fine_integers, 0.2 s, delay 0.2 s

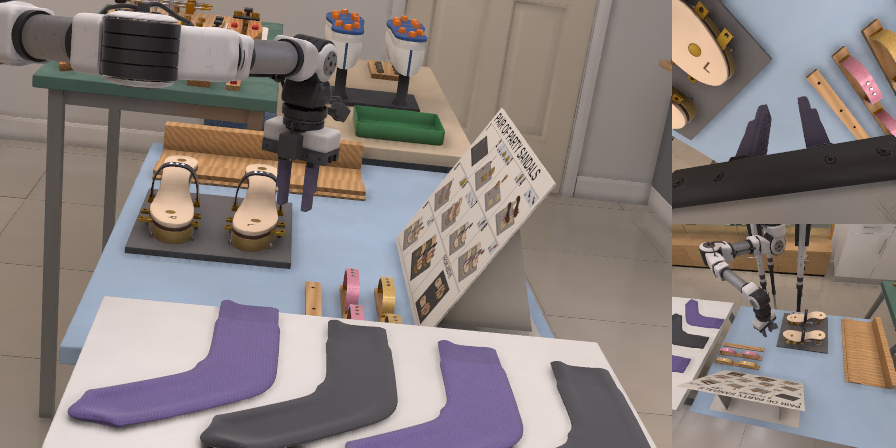R 721 46 134, 0 1 -100, 87 -49 0, 32. Base. Camera 662 -1574 687, 7 94 -34, 99 -4 12
72107,4552,13365,-27091,-15810,-38,3217,0,0,0

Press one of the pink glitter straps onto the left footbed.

79208,-2047,11283,-23666,-20577,-73,3217,3,1,0
